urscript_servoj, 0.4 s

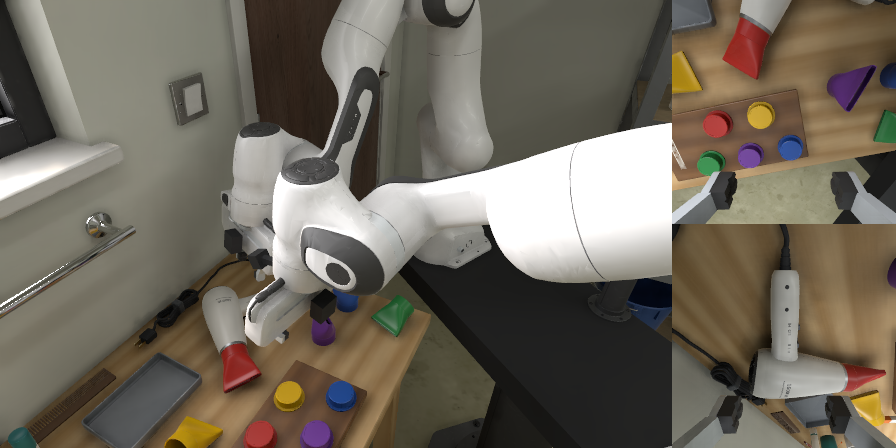R joints -12 7 19 141 -3 21 -4, 577 -298 132, 20 4 -98, -21 98 0, 64. L joints -12 35 58 107 -33 49 -183, 552 -67 185, 4 -15 -99, -90 -44 3, 72. Camera 703 416 702, -34 -76 -56, -91 41 -1
servoj([-0.2162, 0.1216, 0.3240, 2.4614, -0.0553, 0.3656, -0.0616]) # right
rq_move(52) # right
servoj([-0.2019, 0.6192, 1.0136, 1.8724, -0.5816, 0.8537, -3.1975]) # left
rq_move(25) # left

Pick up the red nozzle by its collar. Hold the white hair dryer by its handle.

halt
